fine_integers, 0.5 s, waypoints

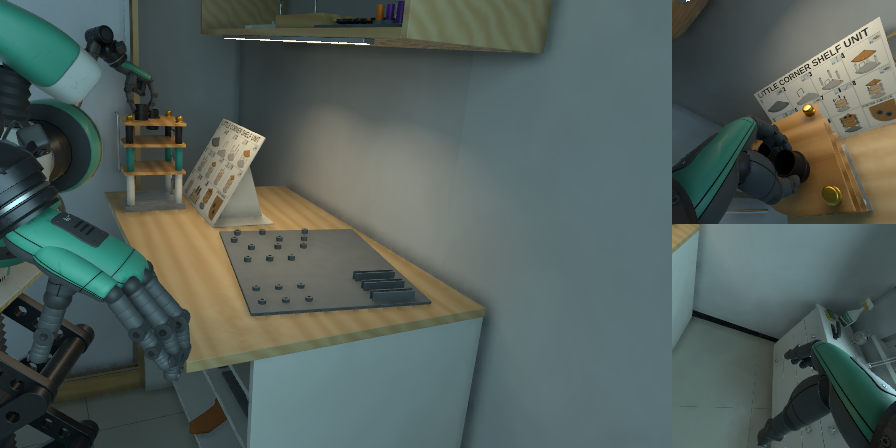R 401 -548 1036, 0 0 -100, 100 0 0, 96, tips 15 -12 123, 21 106 124, 4 106 125, -13 107 122, -28 104 102. L 130 744 1114, 4 1 -100, -79 -61 -3, 32, tips 16 -23 124, 24 -70 126, 6 -69 125, -10 -42 56, -22 -42 51. Base. Camera 540 -1001 1303, 11 95 -29, 99 -9 8
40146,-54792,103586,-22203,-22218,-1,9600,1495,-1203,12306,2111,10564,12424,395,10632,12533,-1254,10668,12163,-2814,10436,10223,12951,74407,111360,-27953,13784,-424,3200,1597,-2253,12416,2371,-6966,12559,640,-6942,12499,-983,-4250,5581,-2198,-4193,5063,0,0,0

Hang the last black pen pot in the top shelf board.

40135,-54784,103601,-22204,-22220,-7,9600,1492,-1200,12307,2112,10562,12425,393,10631,12533,-1256,10666,12164,-2815,10434,10224,12907,74384,109268,-27946,13797,-449,1723,1727,-3465,12222,2282,-6328,12434,631,-6407,12357,-995,-4231,5592,-2149,-4154,5103,6,-19,-1
